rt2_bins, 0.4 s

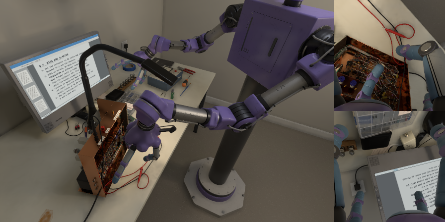R 592 -450 944, 65 -16 -74, 76 12 64, 195, tips 0 -110 179, 110 0 179, 0 110 179, -110 0 179. L 690 119 908, 11 -13 -98, -61 77 -18, 45, tips 0 32 179, 146 0 158, 0 -32 179, -146 0 157. Camera 806 575 1526, -34 -69 -64, -92 39 7

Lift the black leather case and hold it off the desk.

0 131 125 101 151 195 128 0 128 128 128 128 128 128 128 128 128 128 128 128 128 128 128 128 128 128 197 128 128 128 128 128 128 128 128 128 128 128 128
